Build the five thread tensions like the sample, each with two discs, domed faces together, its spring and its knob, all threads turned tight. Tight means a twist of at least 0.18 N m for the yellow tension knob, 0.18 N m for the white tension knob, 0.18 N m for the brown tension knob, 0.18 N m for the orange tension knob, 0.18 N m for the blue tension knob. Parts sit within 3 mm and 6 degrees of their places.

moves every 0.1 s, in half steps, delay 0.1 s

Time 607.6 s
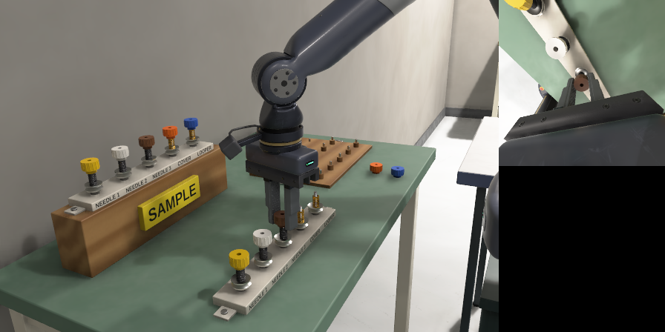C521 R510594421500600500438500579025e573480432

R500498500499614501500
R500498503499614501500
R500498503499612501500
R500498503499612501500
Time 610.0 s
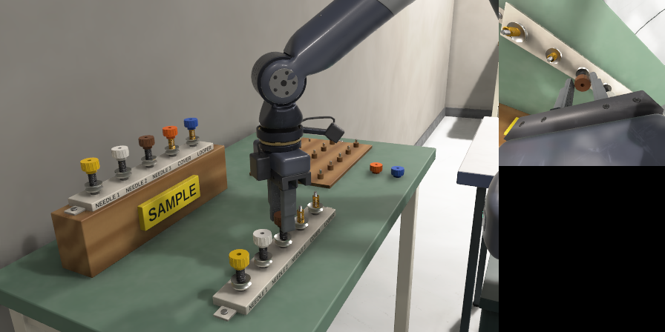C521 R510594422500600500536500407033e573480432

R501498501500412500500
R501498501500392500500
R501498501500390500500
R503498500500388500500
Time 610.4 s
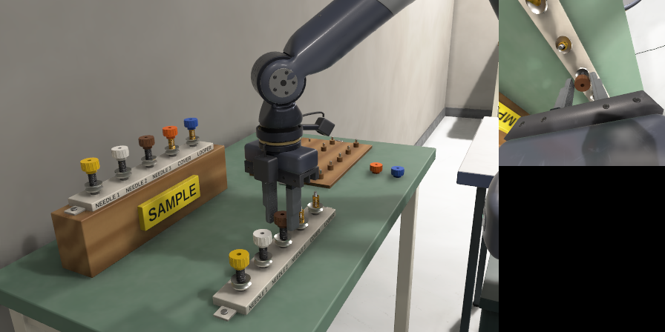C521 R510594422500600500579500439033e573480432

R503500500500388500500
R501500501500386500500
R501498501500388500500
R501498501500388500500
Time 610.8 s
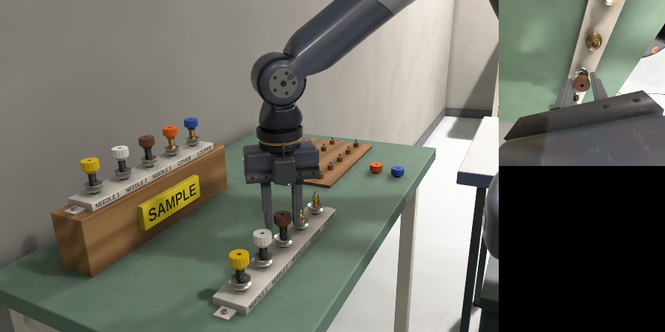C521 R510594422501600500598499518033e573480432

R503498500500388500500
R503498500500388500500
R501498501500388500500
R501498501500388500500
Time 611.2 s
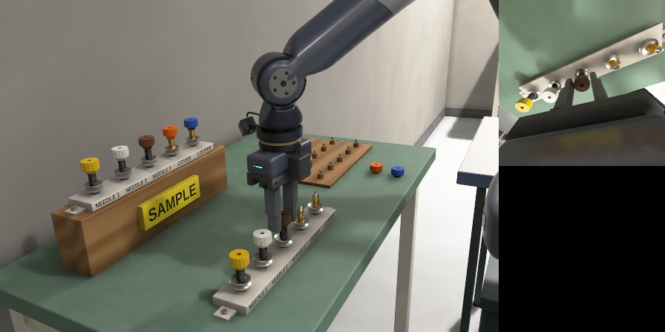C521 R510594421501600500553500585033e573480432

R501498501500388500500
R501498501500386500500
R501498501500388500500
R503500500500388500500
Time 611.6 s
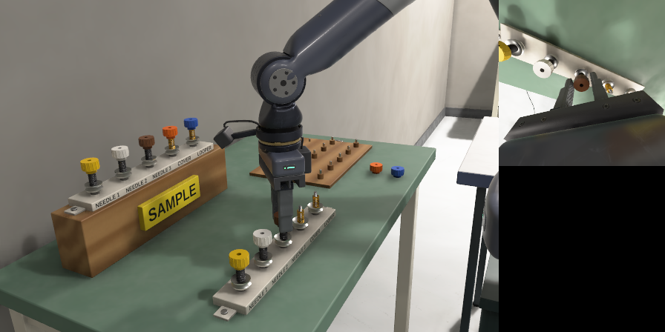C521 R509594422500600500472500596033e573480432

R503500500500386500500
R501498501500388500500
R501498501500386500500
R501498501501388501500
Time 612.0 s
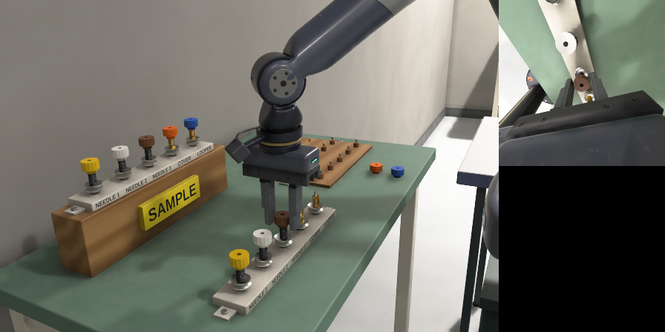C521 R510594422500600500410500544033e573480432

R503498500501386501500
R503498500500388500500
R501498501500396500500
R501500501500434500500
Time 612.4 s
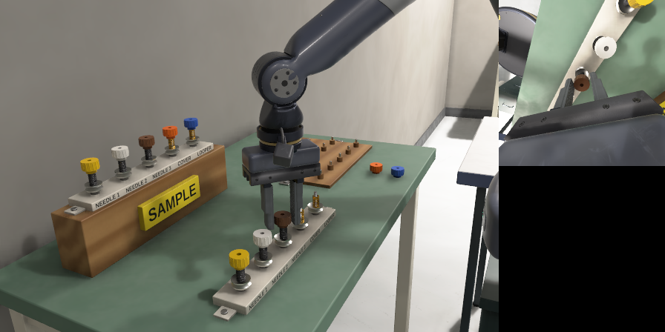C521 R510594421500600500407500462033e573480432

R501498501500476500500
hold
R501498501500500500486
hold
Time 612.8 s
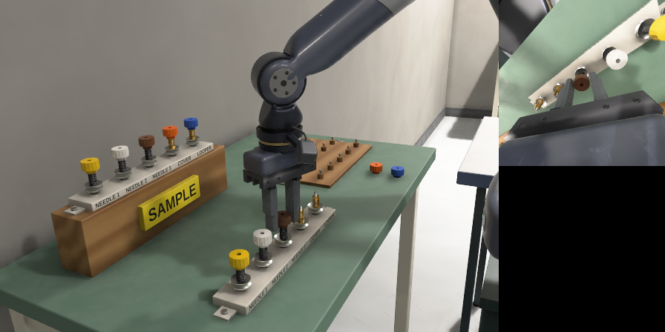C521 R509594422500600500422500437033e573480432

hold
hold
hold
R503498500500500500493
R503498500500500500504
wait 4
R503498500500546500500
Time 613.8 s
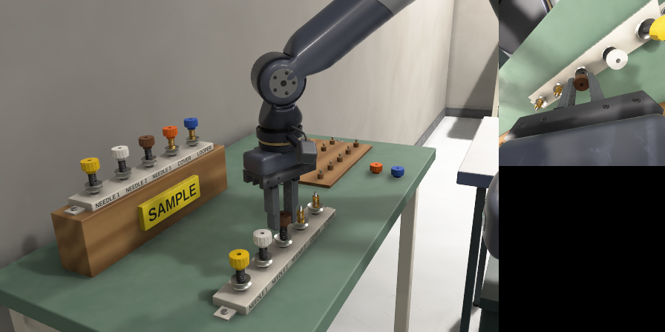C521 R509594422500600500422500437025e573480432

R503498500499594501500
R503498500499614501500
R501498501499614501500
R501498501499614501500
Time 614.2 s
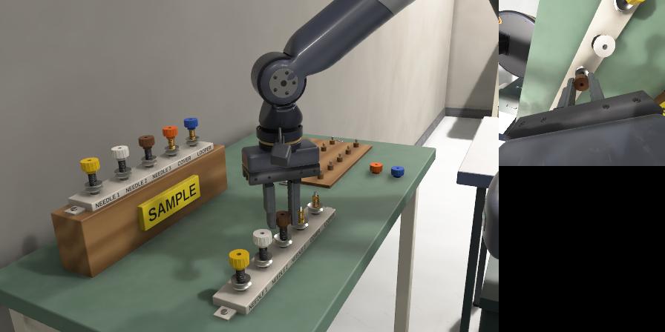C521 R510594422500600500401500486025e573480432

R500498500500612500500
R500498500500612500500
R500498500499612501500
R500498500499612501500
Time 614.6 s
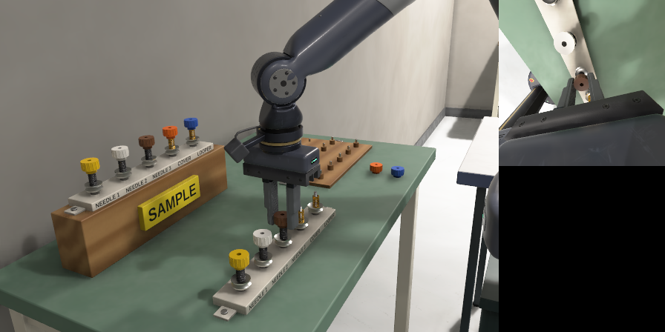C521 R510594422501600500423500564025e573480432

R500498500499612501500
R499498501499612501500
R499498501499614501500
R499498501499612501500
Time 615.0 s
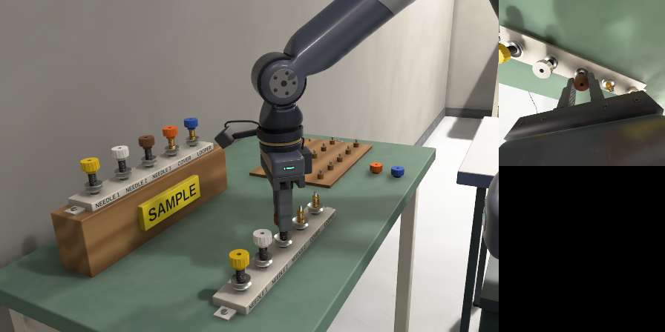C521 R510594421501600500496500600025e573480432

R499498501499614501500
R500498503499612501500
R500498503500612503500
R500498503501614501500
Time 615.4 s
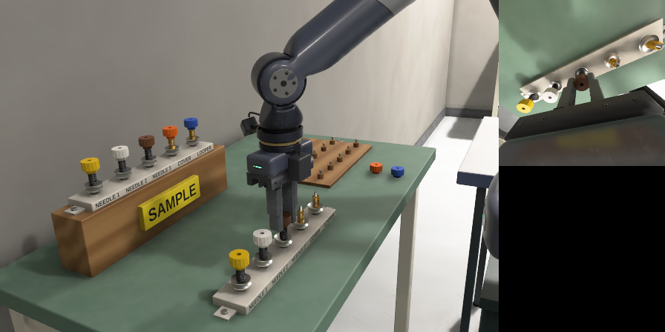C521 R510594421501600500571500570025e573480432

R500498503500614500500
R500498503499614501500
R502498504500612500500
R502498504500612500500
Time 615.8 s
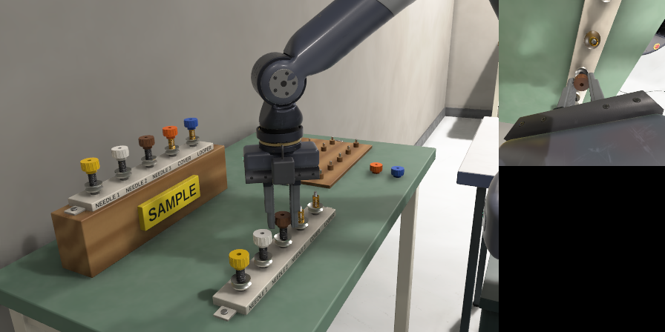C521 R510594421500600500600500493025e573480432

R502498504500612500500
R502498504500612500500
R502498504500604500500
R503498503500566500500
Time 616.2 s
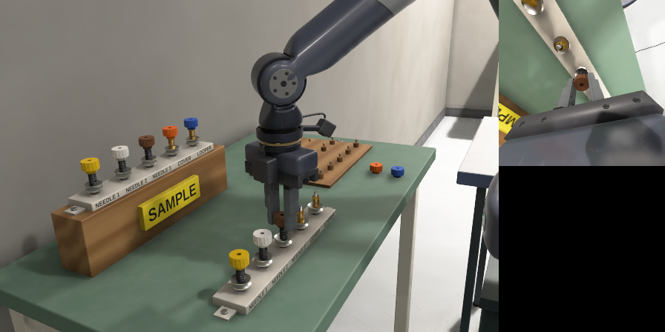C521 R509594421500600500562500421025e573480432

R503498503500526500500
hold
hold
R503498503500498500510
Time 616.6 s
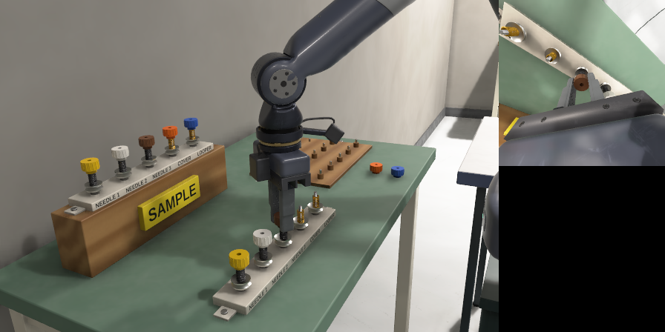C521 R509594421500600500536500407025e573480432

R503498503500498500508
hold
hold
R501500501500492500500
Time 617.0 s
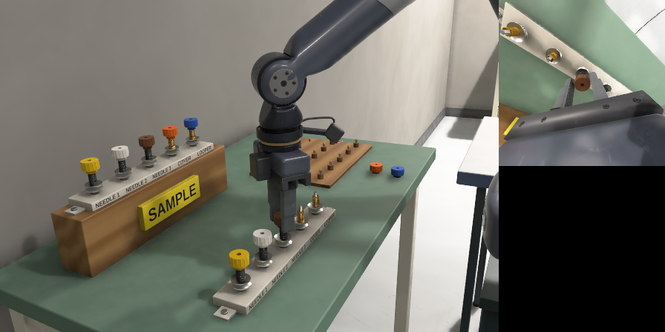C521 R509594422500600500536500407033e573480432

R501500501500454500500
R503498500500412500500
R503498500500392500500
R503498500500388500500
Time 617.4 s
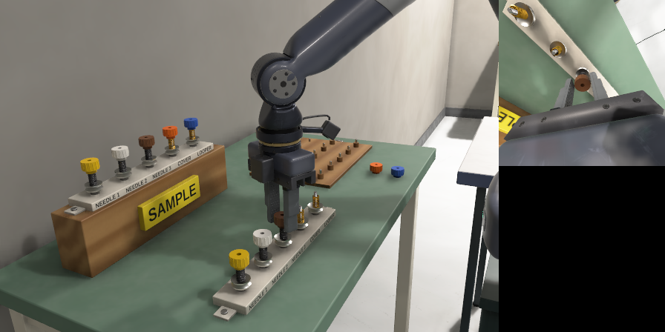C521 R509594422500600500564500424033e573480432

R501498501500386500500
R501498501500388500500
R501498501500388500500
R501498501500386500500
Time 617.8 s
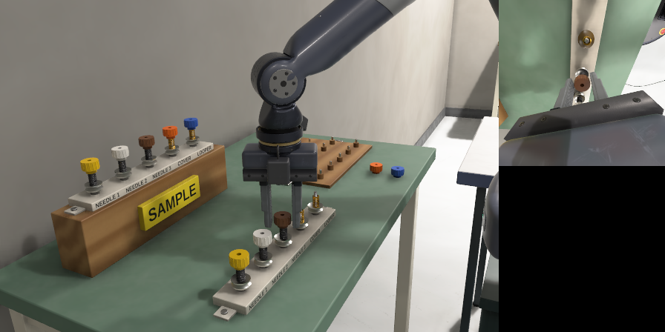C521 R510594421500600500600500496033e573480432

R501498501500386500500
R503500500500388500500
R503500500500388500500
R501498501500388500500
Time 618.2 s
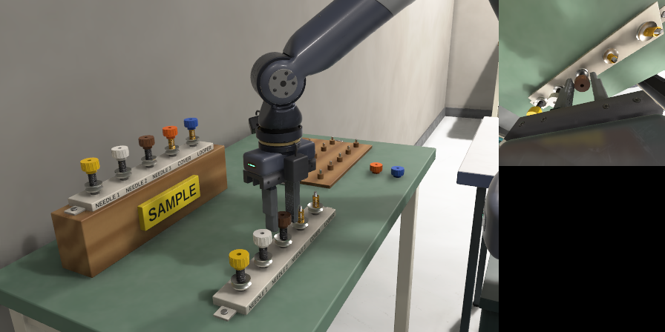C521 R509594422500600500569500572033e573480432

R501498501500388500500
R501498501500388500500
R503498500500388500500
R503498500500388500500
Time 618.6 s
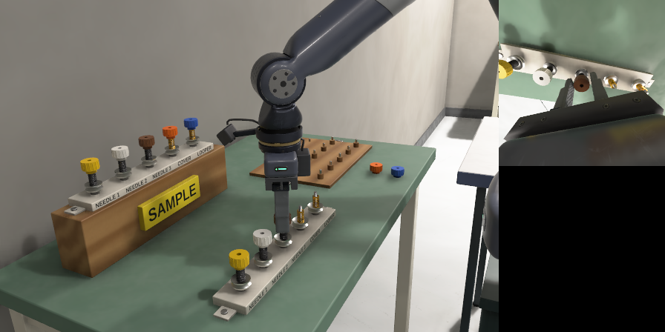C521 R509594422500600500493500600033e573480432

R501498501500388500500
R501498501500388500500
R501498501501388501500
R503500500501388501500
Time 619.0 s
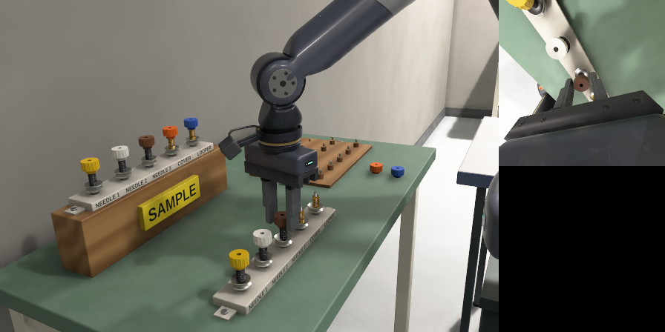C521 R509594422501600500422500562033e573480432

R503500500500386500500
R501498501500388500500
R501498501500388500500
R501498501500394500500
